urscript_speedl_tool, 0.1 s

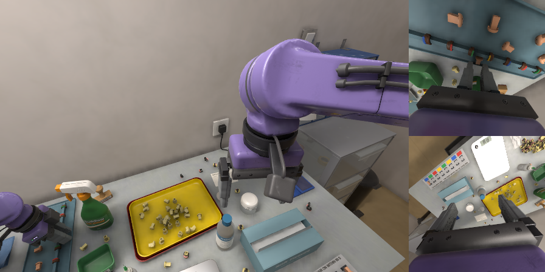R 87 292 211, 0 100 0, -100 0 -7, 94. L -451 632 303, 26 96 14, -51 1 86, 20. Base. Camera 668, 0 60 80, 100 0 0

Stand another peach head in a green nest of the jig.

speedl(in_tool([0.000, 0.000, 0.000, 0.00, 0.00, 0.00]), a=5) # right
rq_move(0) # right
speedl(in_tool([0.003, 0.003, 0.022, 0.00, 0.00, 0.00]), a=5) # left
rq_move(200) # left
set_base([0.000, 0.000, 0.00])
